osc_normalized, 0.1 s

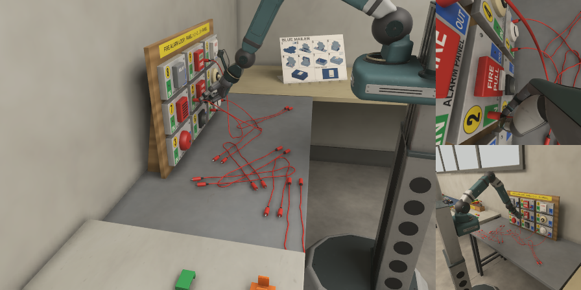R 693 77 1004, 73 55 -41, 4 -63 -77, 0, tips 14 37 124, 16 57 126, 6 44 68. Base. Camera 154 1236 1442, 34 -83 -45, -93 -36 -4

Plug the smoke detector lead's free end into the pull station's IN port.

[0.000, 0.000, 0.000, 0.000, 0.000, 0.000, 0.90, -0.003, -0.014, 0.000, -0.001, 0.017, 0.000, 0.000, 0.000, 0.000, 0.000, 0.000, 0.000]
